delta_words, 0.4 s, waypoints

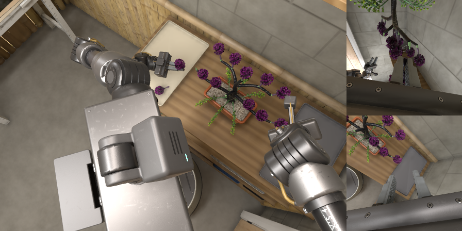R 309 690 166, 38 84 40, 86 -48 18, 36. L 0 1032 532, 93 -23 -29, 25 -19 95, 7. Base. Camera 1983, -4 96 28, 100 4 0

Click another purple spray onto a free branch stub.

R right 0 tipaway 0 L right 30 up 20 tipnear 16 ccw 8 tipright 4 close 7 B500500500
